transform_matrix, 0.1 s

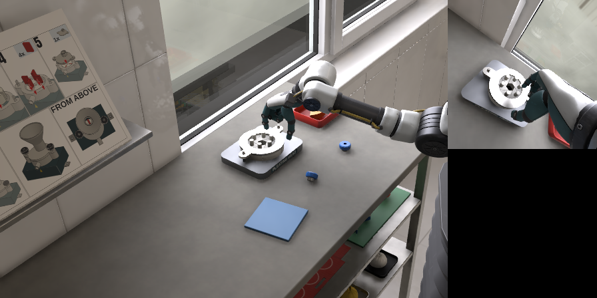R 547 -416 83, 9 3 -100, 90 -42 7, 41, tips 15 8 125, 15 85 126, 6 43 74, -10 40 66, -22 39 60. Base. Camera 272 897 972, 26 -78 -57, -96 -26 -8
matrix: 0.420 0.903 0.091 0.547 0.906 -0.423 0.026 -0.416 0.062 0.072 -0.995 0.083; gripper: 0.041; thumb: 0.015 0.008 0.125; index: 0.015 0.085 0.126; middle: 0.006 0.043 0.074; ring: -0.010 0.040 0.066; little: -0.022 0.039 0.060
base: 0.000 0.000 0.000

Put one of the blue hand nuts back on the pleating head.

matrix: 0.518 0.853 0.069 0.492 0.854 -0.520 0.018 -0.431 0.052 0.049 -0.997 0.082; gripper: 0.029; thumb: 0.015 0.016 0.125; index: 0.015 0.078 0.126; ring: -0.010 0.040 0.067; little: -0.021 0.038 0.060
